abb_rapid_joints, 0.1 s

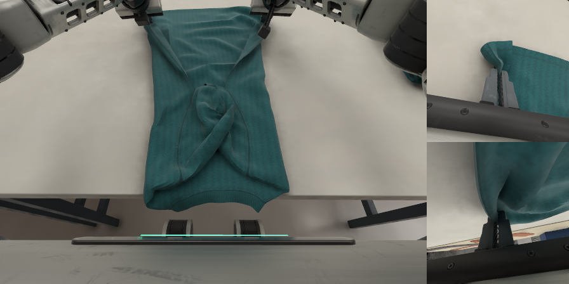R joints 84 15 -91 46 -124 51 -131, 738 -161 819, 68 -6 -73, 9 100 0, 4. L joints 80 21 -84 53 48 -56 52, 726 203 819, 68 11 -73, 17 -99 0, 5. Torso joints 282. Base. Head 0 60. Camera 106 0 1138, 50 0 -87, 0 -100 0
T_ROB_R: MoveAbsJ [83.5,14.8,-91.0,45.8,-124.3,51.3,-130.6], vmax, fine, tool0;
T_ROB_R: g_MoveTo 3.8;
T_ROB_L: MoveAbsJ [80.3,21.4,-83.7,53.1,48.4,-56.2,52.5], vmax, fine, tool0;
T_ROB_L: g_MoveTo 4.9;
Set_torso [282.3];
Set_base [0.0,0.0,0.0];
Set_head [0.0,60.0];

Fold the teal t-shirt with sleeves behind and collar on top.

T_ROB_R: MoveAbsJ [83.5,13.8,-91.0,44.8,-124.2,51.1,-130.9], vmax, fine, tool0;
T_ROB_R: g_MoveTo 4.1;
T_ROB_L: MoveAbsJ [80.2,20.4,-83.8,52.4,48.4,-56.4,52.6], vmax, fine, tool0;
T_ROB_L: g_MoveTo 6.9;
Set_base [-0.1,0.0,0.0];
